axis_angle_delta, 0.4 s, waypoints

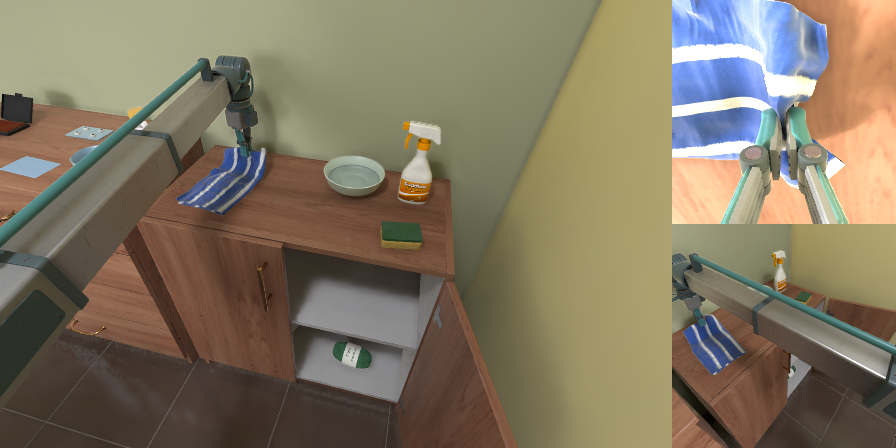R 1005 46 864, 0 0 -100, 98 -21 0, 3. Base. Camera 180 -399 1360, 74 14 -65, 22 -98 3

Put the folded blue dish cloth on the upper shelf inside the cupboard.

position: -10.7 2.4 9.7; rotation: 0.03 -0.46 0.89 2.9; gripper: 0.5
base: 0.0 0.0 0.0
